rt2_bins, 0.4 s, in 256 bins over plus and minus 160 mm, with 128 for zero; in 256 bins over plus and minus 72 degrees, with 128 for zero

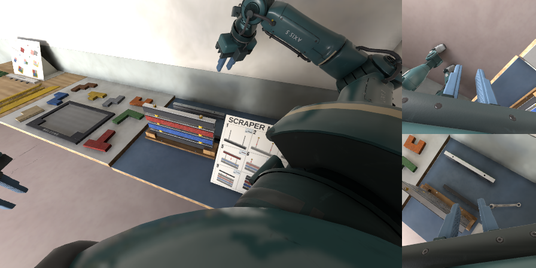R 448 -484 397, 51 -15 -85, -30 -95 -1, 32. L 481 187 259, 0 -2 -100, 76 -66 1, 26. Base. Camera 90 -54 604, 53 -46 -71, -66 -75 0

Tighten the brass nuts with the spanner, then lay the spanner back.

0 128 128 128 128 128 128 182 128 128 128 128 128 128 196 118 102 138
